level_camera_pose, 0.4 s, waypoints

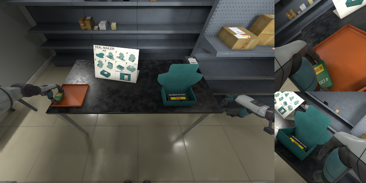R 530 548 303, -8 96 26, -26 -27 93, 36, tips 21 30 154, 30 87 155, 6 86 154. L -654 707 509, 0 100 1, -4 1 -100, 80, tips 21 -6 153, 30 -107 155, 6 -107 155. Base. Head 0 52. Camera 1475, 0 79 62, 100 0 0
R633637326492596526474473593036t500500500i500500500m500500500 L336677377500600501496501400080t500500500i500500500m500500500 B500500500 E500500

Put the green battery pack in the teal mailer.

Rm500500501 L350661377500600501486501401065t501485500i500510500m500505500
